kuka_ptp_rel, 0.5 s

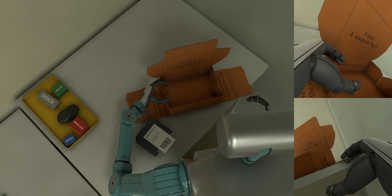R joints -5 14 11 76 138 -67 -66, 399 -232 745, 32 94 -12, 82 -21 52, 70, tips 15 4 125, 21 89 125, 4 89 126. L joints 17 32 -16 94 108 -39 -4, 514 137 835, -1 -96 -28, -99 5 -14, 58, tips 25 -13 125, 21 -86 125, 8 -86 125. Torso joints 237. Base. Camera -79 329 2180, 40 -7 -92, -18 -98 -1

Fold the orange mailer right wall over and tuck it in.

R: PTP_REL {A1 5.12, A2 17.42, A3 -12.30, A4 27.37, A5 -17.92, A6 24.14, A7 24.28}
R: GRIP(70.7)
L: GRIP(63.6)
